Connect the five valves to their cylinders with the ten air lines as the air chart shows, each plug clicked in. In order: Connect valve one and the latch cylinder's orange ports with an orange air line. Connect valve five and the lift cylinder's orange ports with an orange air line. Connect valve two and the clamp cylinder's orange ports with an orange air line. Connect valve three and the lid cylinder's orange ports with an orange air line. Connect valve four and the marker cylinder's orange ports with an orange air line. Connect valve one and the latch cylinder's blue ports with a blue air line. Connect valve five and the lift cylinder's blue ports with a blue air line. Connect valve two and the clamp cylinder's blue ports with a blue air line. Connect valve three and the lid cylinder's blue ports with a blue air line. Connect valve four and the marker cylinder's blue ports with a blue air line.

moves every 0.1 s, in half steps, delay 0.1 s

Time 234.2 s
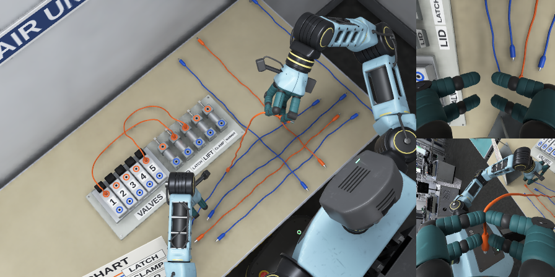C572 R523787351461559429491574567000t519494608i519506608m481511608r481489608e593809411 L466905331502600501567500425013t519515609i519486609m481485609r481515609e469857254

R514516488
R511512491
hold
hold
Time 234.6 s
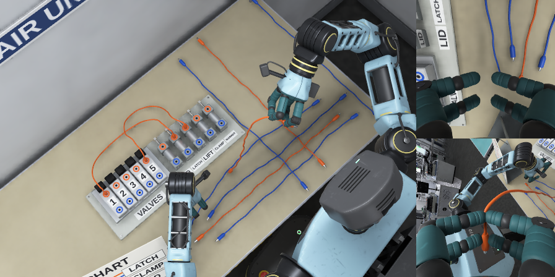C572 R525790349461559429491574567000t519494608i519506608m481511608r481489608e595811412 L466905331502600501567500425013t519515609i519486609m481485609r481515609e469857254

hold
hold
hold
hold
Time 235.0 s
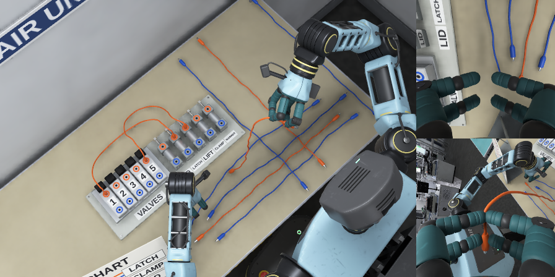C572 R525790349461559429491574567000t519494608i519506608m481511608r481489608e595811412 L466905331502600501567500425013t519515609i519486609m481485609r481515609e469857254

R503500498
hold
hold
hold
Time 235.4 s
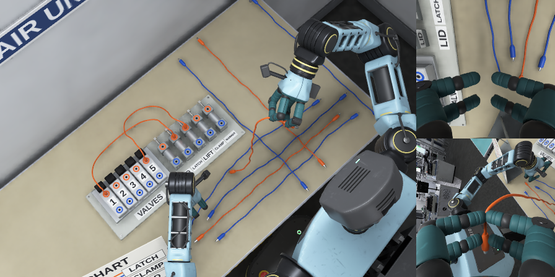C572 R526790349461559429491574567000t519494608i519507609m481511608r481489608e596811412 L466905331502600501567500425013t519515609i519486609m481485609r481515609e469857254

hold
hold
R502498496
hold
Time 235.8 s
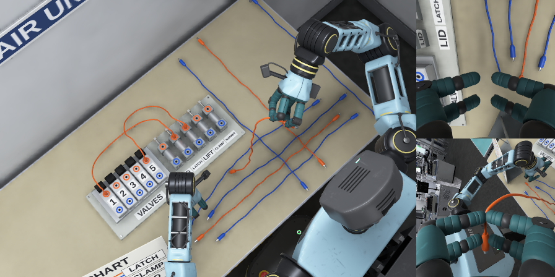C572 R526790349461559429491574567000t519494608i519507609m481511608r481489608e596811412 L466905331502600501567500425013t519515609i519486609m481485609r481515609e469857254

hold
hold
hold
hold
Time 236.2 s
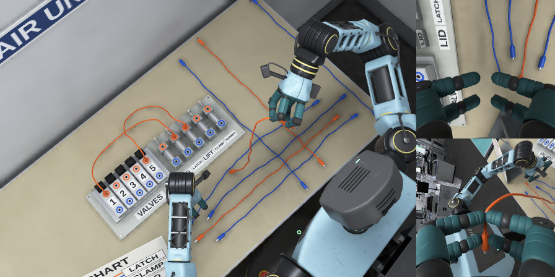C572 R526790348461559429491574567000t519494608i519507609m481511608r481489608e596811412 L466905331502600501567500425013t519515609i519486609m481485609r481515609e469857254

R507496492
R513494486
R517494481
R519496480
R517498481
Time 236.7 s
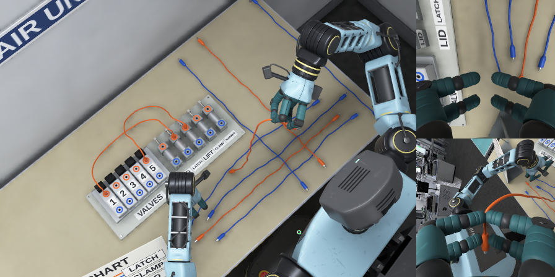C572 R527789347461559429491574567000t519494608i519507609m481511608r481489608e596811412 L466905331502600501567500425013t519515609i519486609m481485609r481515609e469857254

R512500489
R509504499501496497500
R507510512501494495500
R513522531507488492500
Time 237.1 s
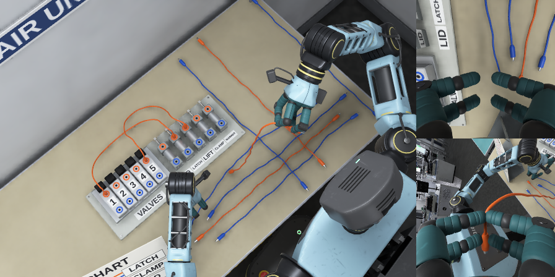C572 R529789345462559429491574567000t519494608i519507609m481511608r481489608e597811412 L466905331502600501567500425013t519515609i519486609m481485609r481515609e469857254

R523536549514484488500
R538554570522484485500
R552568586526486481500
R564578595529494479500
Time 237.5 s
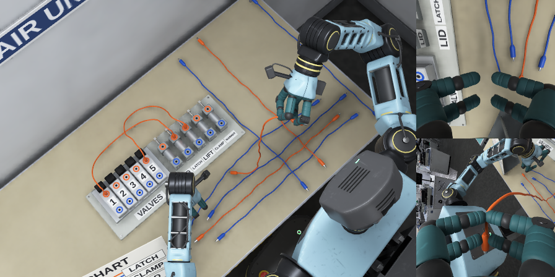C572 R532795352470565430490571570000t519494608i519507609m481511608r481489608e598813412 L466905331502600501567500425013t519515609i519486609m481485609r481515609e469857254

R569584596529504474500
R575586591528516472500
R578588587525528472500
R582590582522534474500
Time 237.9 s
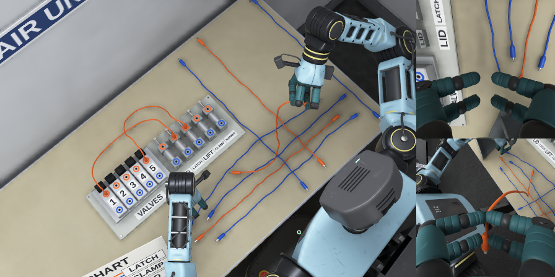C572 R542808368479578441499561580000t519494608i519507609m481511608r481489608e610816412 L466905331502600501567500425013t519515609i519486609m481485609r481515609e469857254

R583592579518538476500
R585594576516532479500
R584596574514524485500
R585598571512510493500
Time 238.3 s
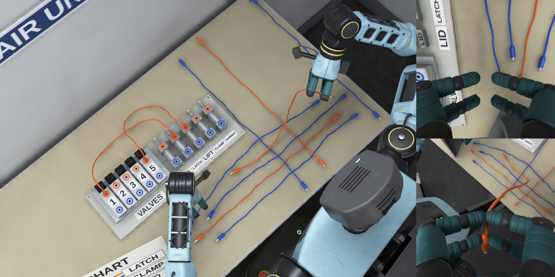C572 R555824382479586453523551583000t519494608i519507609m481511608r481489608e631818407 L466905331502600501567500425013t519515609i519486609m481485609r481515609e469857254

R582598571511498498500
R581598569512482505500e581474433
R578600571515470510500
R573600571515460514500
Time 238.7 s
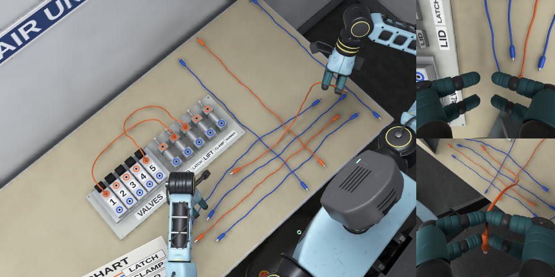C572 R569840394480588458525546585000t519494608i519507609m481511608r481489608e649813395 L466905331502600501567500425013t519515609i519486609m481485609r481515609e469857254

R569600571517454518500
R564598572520450519500
R560598569522450518500
R555596568525450516500
